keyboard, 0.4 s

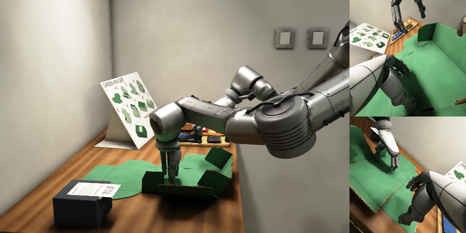R 131 363 1261, -3 100 -1, -100 -3 -6, 80, tips 11 3 134, 25 99 135, 6 99 135, -11 100 131. L -7 436 1092, 0 100 0, 0 0 -100, 79, tips 11 -4 134, 25 -99 135, 7 -99 135, -11 -100 132. Base. Camera 463, 0 22 98, 100 1 0

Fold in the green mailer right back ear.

R> a46 f7 w11 k1 q25 j2 x1 L> a34 f20 w8 thumb 0 1 0
